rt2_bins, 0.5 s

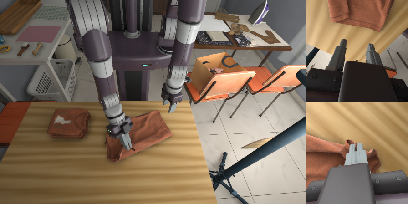R 477 -20 877, 50 28 -82, 71 -68 20, 3. L 304 177 923, 1 0 -100, -93 -36 -1, 43. Base. Camera 759 20 1528, -62 11 -78, 7 99 8

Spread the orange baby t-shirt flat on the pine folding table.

0 135 130 132 105 122 181 254 128 128 128 128 128 128 137 128 128 128
